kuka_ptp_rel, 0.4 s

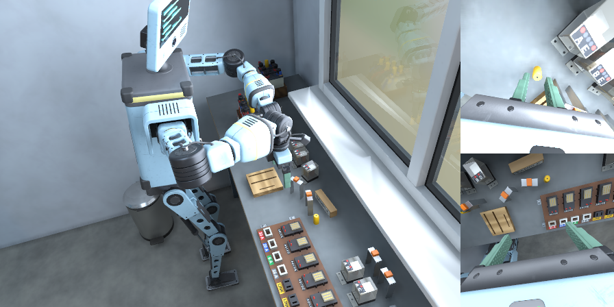R joints 1 108 8 119 106 -81 30, 332 -436 250, 0 1 -100, 0 -100 -1, 110. L joints 98 -9 -111 74 -85 70 -68, 401 -111 61, 0 0 -100, 49 -87 0, 31. Torso joints 511. Base. Camera 96 -1275 1113, 7 76 -65, 96 -22 -15

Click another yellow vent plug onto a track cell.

L: PTP_REL {A1 -2.84, A2 -0.88, A3 -1.67, A4 -2.35, A5 -1.57, A6 -1.78, A7 -0.63}
